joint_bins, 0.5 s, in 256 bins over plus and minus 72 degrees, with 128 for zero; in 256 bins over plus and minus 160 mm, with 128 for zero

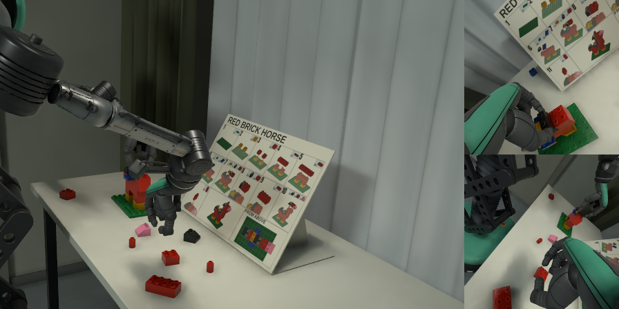R joints 20 77 -45 94 116 -63 -97, 335 -346 104, -1 1 -100, -6 100 1, 11, tips 18 29 106, 17 66 107, 6 44 74, -10 40 66, -22 39 59. L joints 43 30 -75 110 12 -82 76, 422 22 122, -1 0 -100, -100 -1 1, 16, tips 15 -25 124, 15 -66 125, 7 -45 63, -10 -42 56, -22 -42 51. Torso joints 341. Camera -11 -1219 537, 48 83 -27, 87 -49 6

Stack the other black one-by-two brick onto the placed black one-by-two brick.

128 128 128 128 128 128 128 30 128 128 128 128 128 128 128 128 128 128 128 128 128 128 128 127 128 127 126 127 130 128 0 128 128 128 128 128 128 128 128 128 128 128 128 128 128 128 128
